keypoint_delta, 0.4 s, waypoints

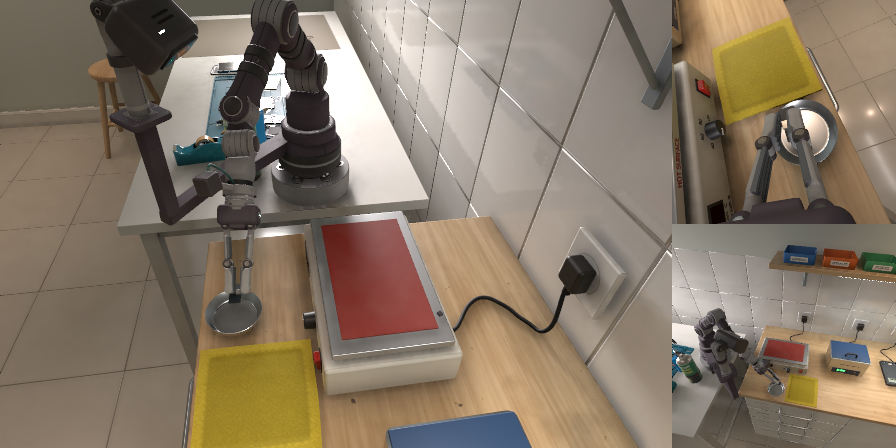R -131 448 402, 1 68 -73, -100 0 -1, 7. Camera 526, 0 65 76, 100 0 0

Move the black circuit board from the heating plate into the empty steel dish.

R487529503491500499505500500
